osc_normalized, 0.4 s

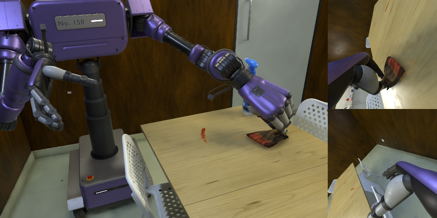R 757 -70 977, 55 74 -39, 64 -68 -37, 168, tips 26 -19 216, 37 182 218, 7 183 219, -22 184 213, -49 181 180. L 943 690 779, 2 60 -80, -100 0 -2, 0, tips 25 -68 216, 28 -98 218, 11 -78 109, -18 -75 98, -39 -73 89. Camera 1632 -2 1272, -88 26 -40, 31 95 -6

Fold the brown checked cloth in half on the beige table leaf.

[0.000, 0.000, 0.000, 0.000, 0.000, 0.000, -1.00, 0.000, 0.000, 0.000, 0.000, 0.000, 0.000, 0.000, 0.000, 0.000, 0.000, 0.000, 0.000, 0.000, 0.000, 0.000, 0.021, -0.139, 0.389, 0.000, 0.000, 0.000, 1.00, 0.000, 0.000, 0.000, 0.000, 0.000, 0.000, 0.000, 0.000, 0.000, 0.000, 0.000, 0.000, 0.000, 0.000, 0.000]
